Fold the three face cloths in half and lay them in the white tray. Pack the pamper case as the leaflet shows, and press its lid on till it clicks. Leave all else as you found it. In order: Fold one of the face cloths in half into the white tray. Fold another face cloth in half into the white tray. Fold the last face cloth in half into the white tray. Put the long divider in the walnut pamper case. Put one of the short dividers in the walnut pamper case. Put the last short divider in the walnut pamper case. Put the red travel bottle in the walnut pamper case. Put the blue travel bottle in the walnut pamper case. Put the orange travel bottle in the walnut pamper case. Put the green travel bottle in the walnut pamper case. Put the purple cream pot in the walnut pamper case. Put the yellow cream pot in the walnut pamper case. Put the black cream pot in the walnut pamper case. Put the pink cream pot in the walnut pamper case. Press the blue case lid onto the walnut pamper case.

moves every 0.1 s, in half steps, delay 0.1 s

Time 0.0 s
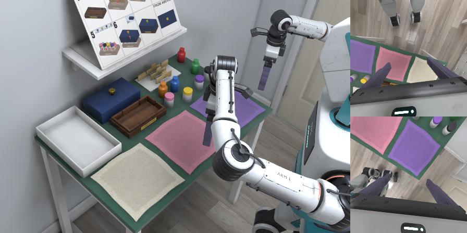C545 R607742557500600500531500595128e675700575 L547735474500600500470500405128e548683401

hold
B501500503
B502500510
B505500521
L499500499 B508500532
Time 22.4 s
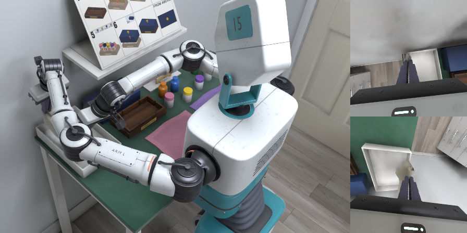C545 R432759477450586507440471425005e526692517 L397759509473593524568500574004e447703425

R500540500501500499500 L500542500
R506540503 L504540504
R508534506501502499500 L507534507
R512526513503502497500 L509526513503502500500
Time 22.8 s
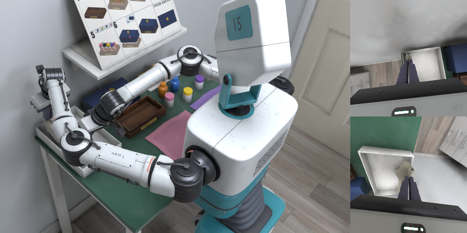C545 R432768478451587508440473425005e525696517 L398768509473593524567500574004e447708425

R519518520 L518518522504502499500
R526510528503500497500 L526510528503500497500
R529508531502502496500 L530508532503502497500
R529512531502502496500 L527512532503502497500
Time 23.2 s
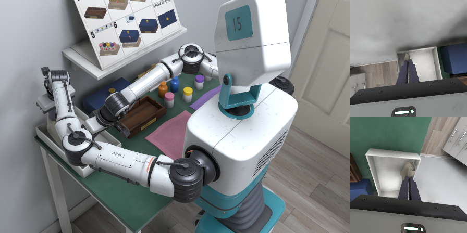C545 R437771484452587510439475425005e527696522 L403771515475593526568498573004e449710428

R526516528503502497500 L523518528503502497500
R525518526503502497500 L525520526504502496500
R525522523502500496500 L523522525
R523526522502500496500 L520524525504500499500
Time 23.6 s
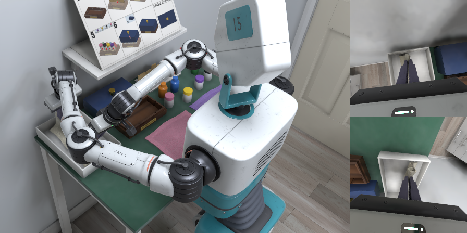C545 R443775489454588512438478425005e530696528 L409775521478593529568494573004e450712431

R521526522503502497500 L519526523504500499500e504508513
R519526520503502497500e508502512 L519526520503502497500
R519528520 L518526519
R518528519501500499500 L516530518
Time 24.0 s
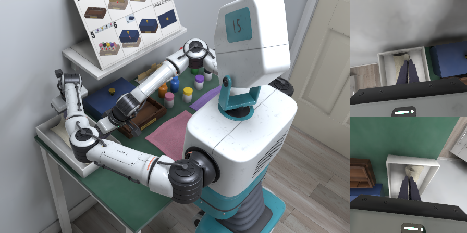C545 R447781494456589514437480425005e532697531 L413781525479593530569492572004e452715434

R515532516 L514534517
R512534513503502497500 L512534516
R510532510 L510532510499500501500
R508530506 L507528507498500504500
